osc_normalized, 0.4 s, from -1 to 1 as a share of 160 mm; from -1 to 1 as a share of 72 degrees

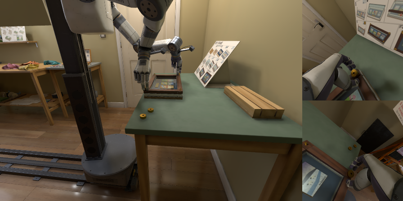R 311 -205 863, 0 0 -100, -17 -99 0, 35, tips 15 22 125, 24 71 126, 6 72 126, -9 40 66, -21 39 59. L 553 94 862, 0 0 -100, -37 -93 0, 34, tips 15 -22 124, 23 -71 125, 7 -71 126, -10 -40 66, -21 -39 59. Base. Camera 302 -887 1078, 4 92 -40, 100 -6 -3

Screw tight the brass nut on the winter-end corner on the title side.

[0.000, 0.000, 0.000, 0.000, 0.000, 0.000, 0.61, 0.000, 0.058, 0.000, -0.003, -0.063, 0.001, 0.000, -0.068, 0.001, 0.000, 0.000, 0.000, 0.000, 0.000, 0.000, 0.000, 0.000, 0.000, 0.000, 0.000, 0.000, 0.58, -0.004, -0.045, -0.001, 0.000, 0.042, 0.000, 0.000, 0.064, -0.006, 0.000, 0.000, 0.000, 0.000, 0.000, 0.000, 0.000, 0.000, 0.000]
